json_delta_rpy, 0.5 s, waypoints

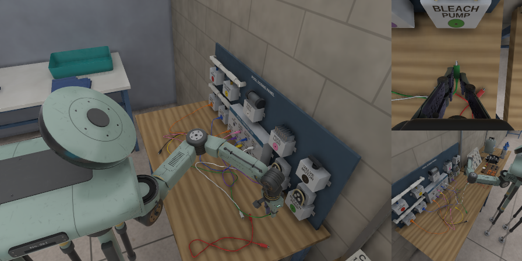R 750 -114 97, 21 0 -98, 0 -100 0, 13. Base. Camera 217 -579 1072, 27 72 -63, 94 -35 0

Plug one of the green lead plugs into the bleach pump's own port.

{"arm": {"position": {"x": 54.9, "y": 2.1, "z": -27.1}, "rotation": {"roll": 0.0, "pitch": -0.3, "yaw": 0.0}, "grip": 0.00}, "base": {"forward": 0.0, "left": -0.1, "turn_left": 0.0}}
